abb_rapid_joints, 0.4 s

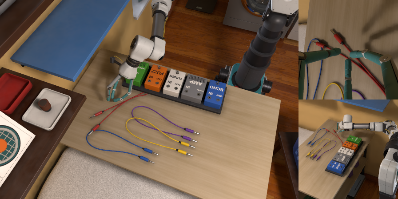R joints 44 62 -53 84 39 -60 -125, 693 -617 843, 50 -33 -80, -72 37 -59, 18, tips 0 -25 200, 9 5 200, -10 5 200. Torso joints 357. Base. Camera 1217 -200 1842, -49 -22 -84, -37 93 -2
MoveAbsJ [44.4,62.2,-52.6,83.6,38.8,-59.8,-124.9], vmax, fine, tool0;
g_MoveTo 17.7;
Set_thumb [0.0,-24.6,199.8];
Set_index [8.8,5.0,200.0];
Set_middle [-9.7,5.3,199.9];
Set_torso [357.1];
Set_base [0.0,0.0,0.0];

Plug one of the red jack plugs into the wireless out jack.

MoveAbsJ [43.4,53.2,-52.5,69.3,22.9,-50.9,-112.7], vmax, fine, tool0;
g_MoveTo 17.6;
Set_index [9.0,5.1,200.1];
Set_middle [-9.7,5.4,199.9];
